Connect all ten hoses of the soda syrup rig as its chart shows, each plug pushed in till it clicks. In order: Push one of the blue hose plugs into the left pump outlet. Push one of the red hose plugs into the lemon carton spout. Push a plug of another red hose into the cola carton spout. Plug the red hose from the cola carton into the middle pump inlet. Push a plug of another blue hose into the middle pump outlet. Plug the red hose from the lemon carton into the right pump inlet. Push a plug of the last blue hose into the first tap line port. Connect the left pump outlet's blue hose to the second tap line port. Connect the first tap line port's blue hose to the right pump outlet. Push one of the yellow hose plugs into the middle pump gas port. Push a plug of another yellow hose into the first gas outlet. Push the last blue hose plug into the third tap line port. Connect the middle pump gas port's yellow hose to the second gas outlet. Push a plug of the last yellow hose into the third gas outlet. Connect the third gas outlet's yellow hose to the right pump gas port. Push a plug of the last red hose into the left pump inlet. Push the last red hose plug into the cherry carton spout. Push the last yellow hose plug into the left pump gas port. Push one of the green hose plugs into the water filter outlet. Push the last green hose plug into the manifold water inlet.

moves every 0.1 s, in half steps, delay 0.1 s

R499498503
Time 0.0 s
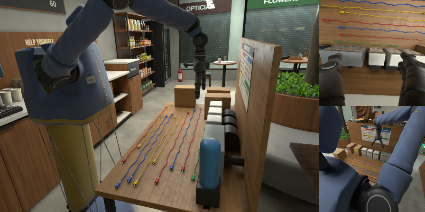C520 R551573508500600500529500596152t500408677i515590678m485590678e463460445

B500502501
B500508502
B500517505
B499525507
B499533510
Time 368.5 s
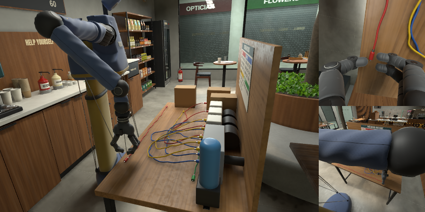C520 R446648476498600493599501484019t500479659i515520660m485520660e374481490

hold
hold
R499504504
R499514504
R499528504
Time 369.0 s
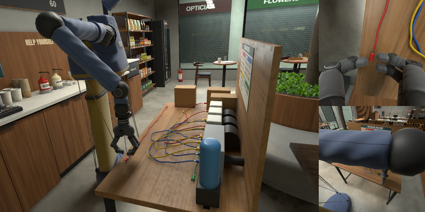C520 R446650476498600493599501484019t500479659i515520660m485520660e375481490

R497538505500502500500
R497536505
R497530505
R499522503
R498514501
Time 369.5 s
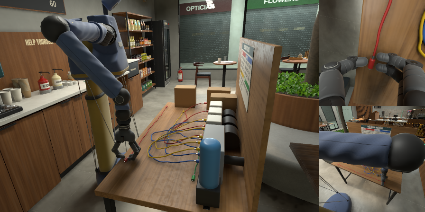C520 R446659477498600494599501484019t500479659i515520660m485520660e381486489

R496508501
Ri500501502
hold
Rt500499501i500501503
Rt500503501i500498502m500496500
Rt500504501i500497502m500495500
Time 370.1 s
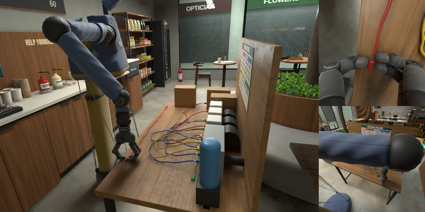C520 R446660477498600494599501484018t500479658i515519658m485520660e382486489

hold
Rt500503501i500497502m500496500
Rt500498501i500497502m500496500
Rm500501500
Ri500497502m500501500
Ri500497502
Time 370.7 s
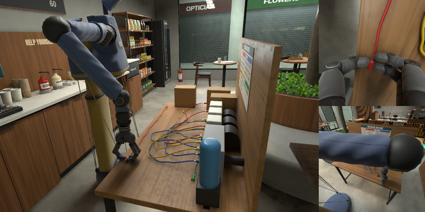C520 R446660477498600494599501483011t500482658i515515658m485514660e382486489

hold
Ri500497502
Rt500503499i500500501m500497499
Rt500507497i500497499m500494497
Rt500511495i500494498m500491496
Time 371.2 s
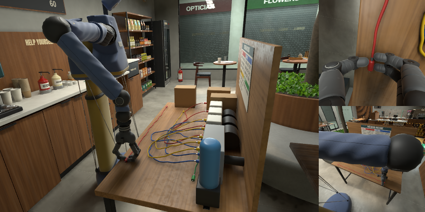C520 R447660477499600494599500483011t500481658i515513658m485516660e382486489

R495502504
R495494504
R495484504
R497472503i500493498m500491496e490496501
R497464503t500509496e480492502
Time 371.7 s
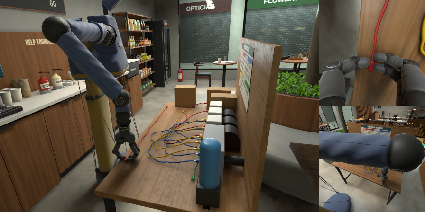C520 R446659477498600494599501483007t500485657i515514659m485515660e381486489

R497464503
R499472503
R499482503i500492496m500490496
hold
hold
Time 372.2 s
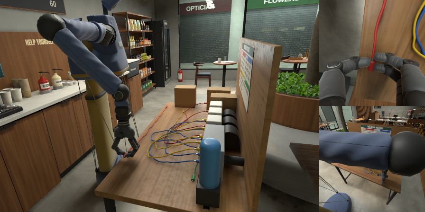C520 R446653477498600493599501484007t500485657i515514659m485515660e376483490

hold
hold
R499488503t500511494i500490495m500488493
R499478503t500517490i500485492m500483490
R499462503t500518489i500484491
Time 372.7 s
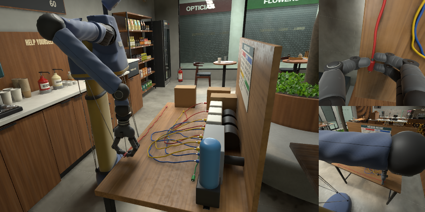C520 R446651477498600493599501484006t500485657i515513659m485515661e376483490

R501452504500498500500m500482489
R508450512501496502500t500516490i500485492m500483490
R517456522501492502500t500513493i500488494m500486492
R537470537501486504500
R551482549501480504500t500512493m500486493
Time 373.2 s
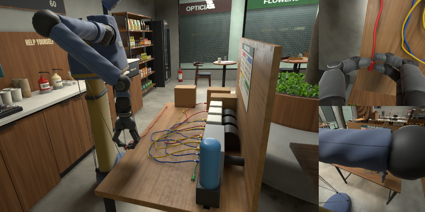C520 R449641480498600493599502488006t500486657i515513660m485515661e372479491

R564488566502476506500t500513492m500485492
R574484575500472508500t500512494m500486493
R585484585500468508500t500513493m500485492
R589486592500464508500t500515491i500486492m500484491
R592488593499464509500
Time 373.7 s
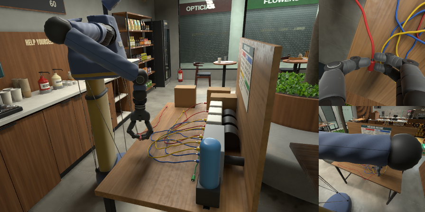C520 R467637498494600493599507513006t500486657i515513660m485515661e384487489

R592490593499464509500
R594492594499464509500t500514492i500488493m500485492
R592494595497464509500m500486492e619564513
R592496595497464509500t500513493e625556520
R594496594496464508500m500485492
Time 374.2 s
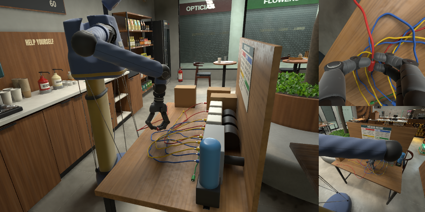C520 R491636522489599489589515544006t500486657i515513660m485515661e410503490

R592498595496464508500
R590498593496464508500i500488494m500486493
R580498582495468506500e620524542
R568498571495474504500m500486492e609502541
R565496568495474504500e608488544
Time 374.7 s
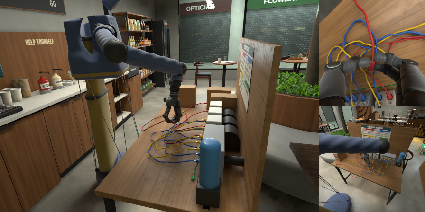C520 R514636545488598482570522568006t500486657i515513660m485515661e442514500

R572498578495470506500e620488557
R586500588495466506500e631490570
R589502592493466504500i500487493m500485492e629490579
R587506592493466504500i500488493m500486492e627478586
R584508589492466502500t500515491i500486492m500484491e623462592
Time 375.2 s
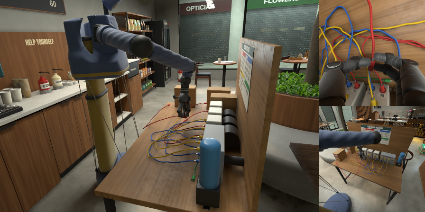C520 R535637566489596474548528583006t500486657i515513660m485515661e474511516

R581508586494466502500t500518489i500484490m500482489e614470598
R578510582494468502500i500483490m500481489e605468601
R572512576494470502500e601458609
R565512561494474502500e580466595
R557514549496480501500e554492571
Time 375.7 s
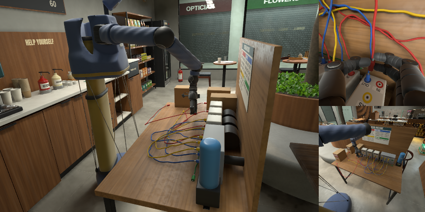C520 R556641587495594466521534592005t500486657i515513660m485514661e503501543

R549524522497486499500
R549534502499492498500
R541538483499496498500
R534534481
R522526483
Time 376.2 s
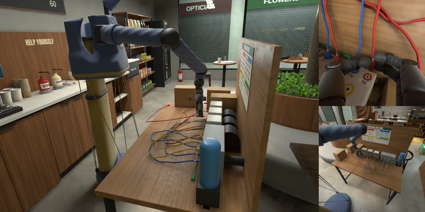C520 R569650589498593464513536592005t500486657i515513660m485514661e513503556

R513514490
R507504496
Rt500515491i500487492m500484491
Rt500513493i500488493m500486492
hold
